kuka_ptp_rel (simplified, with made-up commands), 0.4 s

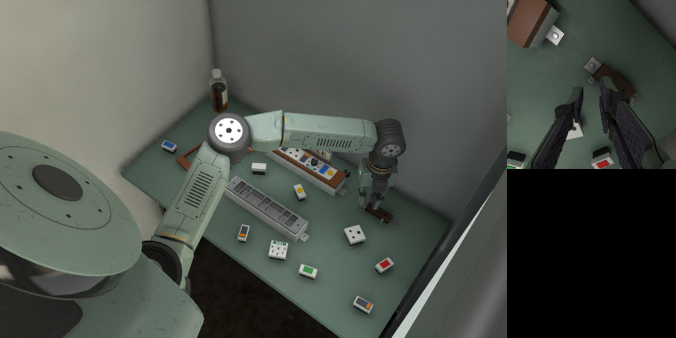R joints -24 103 100 77 75 84 -91, 814 -143 67, -1 0 -100, 65 -76 0, 21. Torso joints 604. Base. Camera 94 -374 1130, 45 40 -80, 65 -76 -1

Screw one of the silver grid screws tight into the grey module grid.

PTP_REL {A1 0.06, A2 -0.65, A3 0.55, A4 0.14, A5 0.51, A6 -0.72, A7 -0.13}
